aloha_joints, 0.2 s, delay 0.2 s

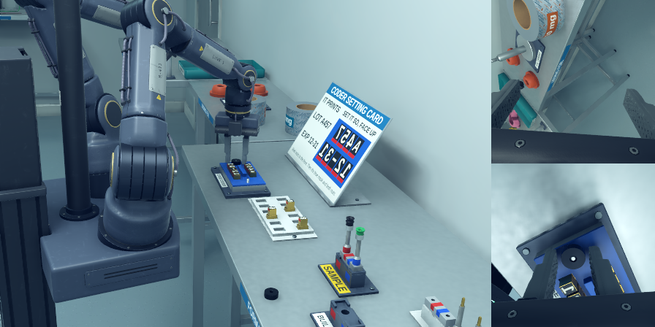R joints -74 55 -52 95 28 60 141, 396 60 43, 0 0 -100, 82 -57 0, 33. L joints 40 -27 18 127 -33 29 100, 348 409 208, 58 41 -71, -74 -11 -66, 110. Torso joints 479. Base. Camera -262 -1289 602, 42 83 -36, 90 -44 4
[0.692, -0.470, 0.306, 2.212, -0.579, 0.507, 1.748, 1.00, -1.298, 0.966, -0.911, 1.655, 0.486, 1.048, 2.457, 0.30, 0.479, 0.000, 0.000, 0.000]

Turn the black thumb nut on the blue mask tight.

[0.692, -0.470, 0.306, 2.212, -0.579, 0.508, 1.748, 1.00, -1.270, 0.912, -0.850, 1.640, 0.398, 1.057, 2.225, 0.30, 0.479, 0.000, 0.000, 0.000]
